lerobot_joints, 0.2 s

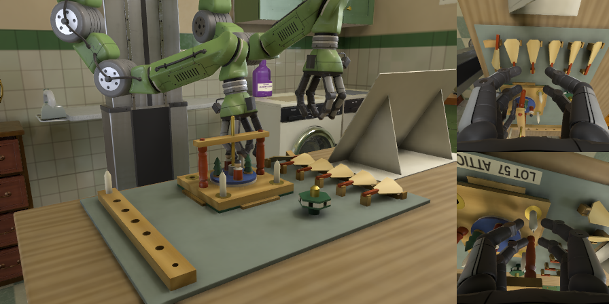R joints -45 -13 36 85 132 122 79, 388 72 74, 20 5 -98, -21 98 1, 27, tips 19 -21 146, 18 21 146, -18 16 145, -18 -16 145. L joints 7 -17 70 62 70 -154 -119, 478 227 173, 0 -7 -100, 100 0 0, 38, tips 18 27 147, 18 -27 147, -18 -27 147, -18 27 147. Torso joints 826. Base. Camera 1112 -437 309, -82 52 -25, 54 84 -1
{"right_j1.pos": -45.0, "right_j2.pos": -12.9, "right_j3.pos": 36.1, "right_j4.pos": 85.3, "right_j5.pos": 132.0, "right_j6.pos": 121.6, "right_j7.pos": 79.4, "right_grip.pos": 21, "right_thumb_x.pos": 18.7, "right_thumb_y.pos": -21.5, "right_thumb_z.pos": 146.2, "right_index_x.pos": 18.4, "right_index_y.pos": 21.1, "right_index_z.pos": 146.1, "right_middle_x.pos": -18.4, "right_middle_y.pos": 16.2, "right_middle_z.pos": 145.2, "right_ring_x.pos": -18.4, "right_ring_y.pos": -16.5, "right_ring_z.pos": 145.1, "left_j1.pos": 6.6, "left_j2.pos": -17.1, "left_j3.pos": 70.2, "left_j4.pos": 61.7, "left_j5.pos": 69.7, "left_j6.pos": -154.2, "left_j7.pos": -119.3, "left_grip.pos": 30, "left_thumb_x.pos": 18.4, "left_thumb_y.pos": 27.0, "left_thumb_z.pos": 146.8, "left_index_x.pos": 18.4, "left_index_y.pos": -26.7, "left_index_z.pos": 146.7, "left_middle_x.pos": -18.4, "left_middle_y.pos": -26.7, "left_middle_z.pos": 146.7, "left_ring_x.pos": -18.4, "left_ring_y.pos": 26.7, "left_ring_z.pos": 146.7, "t1.pos": 826.2, "forward.pos": 0.0, "left.pos": 0.0, "turn_left.pos": 0.0}

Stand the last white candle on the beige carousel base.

{"right_j1.pos": -44.8, "right_j2.pos": -14.1, "right_j3.pos": 39.0, "right_j4.pos": 86.5, "right_j5.pos": 129.5, "right_j6.pos": 125.7, "right_j7.pos": 76.9, "right_grip.pos": 26, "right_thumb_x.pos": 18.7, "right_thumb_y.pos": -24.7, "right_thumb_z.pos": 146.2, "right_index_x.pos": 18.4, "right_index_y.pos": 23.9, "right_index_z.pos": 146.1, "right_middle_x.pos": -18.4, "right_middle_y.pos": 23.6, "right_middle_z.pos": 145.8, "right_ring_x.pos": -18.4, "right_ring_y.pos": -23.7, "right_ring_z.pos": 146.0, "left_j1.pos": 6.6, "left_j2.pos": -17.1, "left_j3.pos": 70.2, "left_j4.pos": 61.7, "left_j5.pos": 69.7, "left_j6.pos": -154.2, "left_j7.pos": -119.3, "left_grip.pos": 30, "left_thumb_x.pos": 18.4, "left_thumb_y.pos": 27.2, "left_thumb_z.pos": 147.1, "left_index_x.pos": 18.4, "left_index_y.pos": -27.0, "left_index_z.pos": 146.8, "left_middle_x.pos": -18.4, "left_middle_y.pos": -27.0, "left_middle_z.pos": 146.8, "left_ring_x.pos": -18.4, "left_ring_y.pos": 27.0, "left_ring_z.pos": 146.8, "t1.pos": 826.2, "forward.pos": 0.0, "left.pos": 0.0, "turn_left.pos": 0.0}
